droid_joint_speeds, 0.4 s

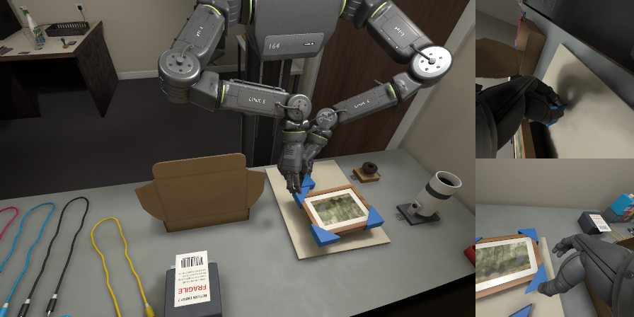R joints 71 34 -101 113 34 -79 139, 477 -67 152, 7 39 -92, 76 -62 -21, 61, tips 13 2 104, 20 76 105, 5 76 105, -8 34 56, -18 33 50. L joints 69 25 -128 111 2 -46 42, 367 19 38, 43 16 -89, -11 99 12, 3, tips 12 -30 104, 20 -45 105, 6 -47 105, -8 -35 51, -18 -34 46. Torso joints 885. Base. Camera 879 -330 650, -72 14 -68, 19 98 0

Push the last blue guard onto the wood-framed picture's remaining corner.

[0.00, 0.00, 0.00, 0.00, 0.00, 0.00, 0.00, 0.24, 0.000, 0.000, 0.000, 0.000, 0.000, 0.000, 0.000, 0.000, 0.000, 0.000, 0.000, 0.000, 0.000, 0.000, 0.000, 0.05, -0.08, 0.01, -0.04, 0.29, -0.03, -0.16, 0.97, -0.002, 0.014, 0.003, 0.003, -0.008, 0.002, 0.001, -0.007, 0.002, 0.000, 0.000, 0.000, 0.000, 0.000, 0.000, 0.001, 0.000, 0.000, 0.000]
